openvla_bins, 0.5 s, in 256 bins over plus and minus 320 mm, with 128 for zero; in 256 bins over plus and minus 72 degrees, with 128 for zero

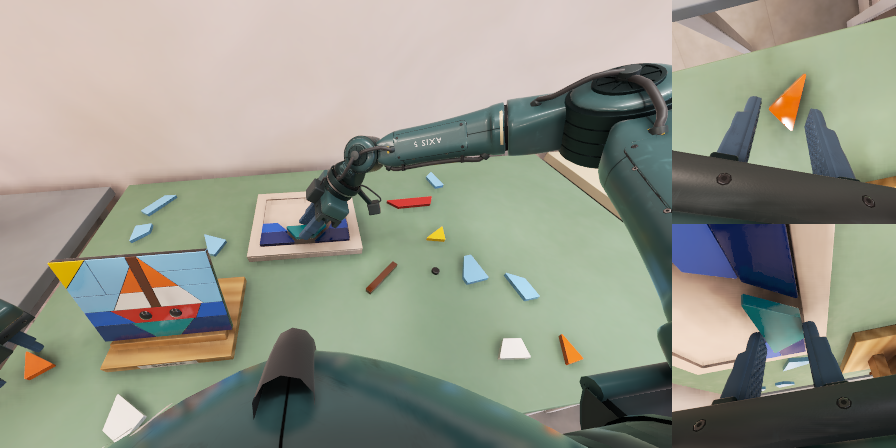R -67 6 561, -57 61 55, 10 71 -69, 34. L -480 205 380, -25 62 75, 32 -68 67, 41. Base. Head -8 46. Camera 460, 0 -70 -72

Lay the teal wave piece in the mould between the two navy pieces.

127 131 131 129 128 128 60 128 133 134 129 128 128 95 128 128 128 128 128
